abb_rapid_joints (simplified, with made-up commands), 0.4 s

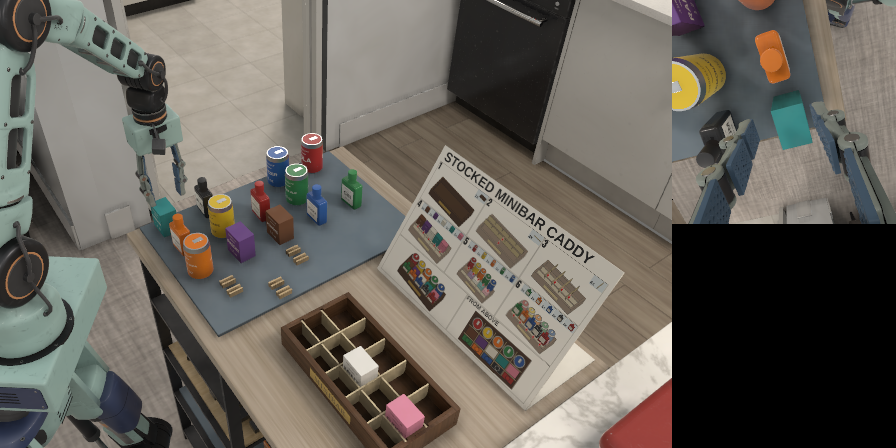R joints -69 20 4 116 -2 44 126, 159 402 1013, 0 0 -100, -79 -62 0, 54. Torso joints 418. Base. Camera 541 -671 1909, -1 74 -67, 100 4 2
MoveAbsJ [-69.2,19.7,3.5,116.0,-1.8,44.3,125.8], v10, fine, tool0;
g_MoveTo 54.0;
Set_torso [417.5];
Set_base [0.0,0.0,0.0];

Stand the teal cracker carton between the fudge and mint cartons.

MoveAbsJ [-71.6,23.3,4.0,115.0,-2.0,41.4,128.8], v100, fine, tool0;
Set_base [-0.1,0.0,0.0];
